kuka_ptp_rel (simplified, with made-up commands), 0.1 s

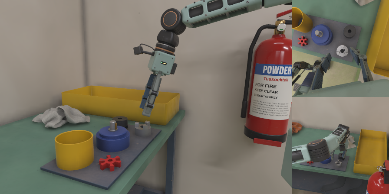R joints -72 -69 -104 94 -59 62 -37, 348 -457 106, 29 7 -96, 24 -97 0, 73. Torso joints 351. Camera 273 203 284, 11 -97 -21, -99 -12 2

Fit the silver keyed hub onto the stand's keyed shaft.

PTP_REL {A1 -0.05, A2 -0.18, A3 -0.25, A4 0.11, A5 -0.22, A6 -0.29, A7 0.07}
